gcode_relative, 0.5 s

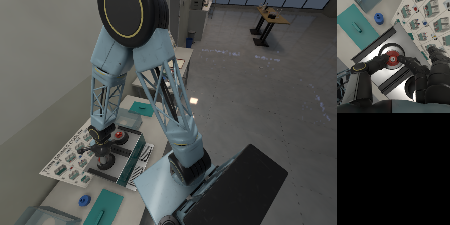R 430 336 284, 10 40 -91, 99 -11 6, 22, tips 0 -25 175, 30 96 176, 0 20 177, -30 96 176. Base. Camera 0 157 993, 49 -39 -78, -62 -79 0

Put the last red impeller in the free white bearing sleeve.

G91 G1 X0.0 Y-1.1 Z-4.8 A0.0 B0.0 C0.0 S6.3
M100 (thumb) 0.0 0.3 0.2
M100 (index) 0.0 -0.3 -0.2
M100 (middle) 0.0 -3.0 -1.0
M100 (ring) 0.0 -0.2 0.8
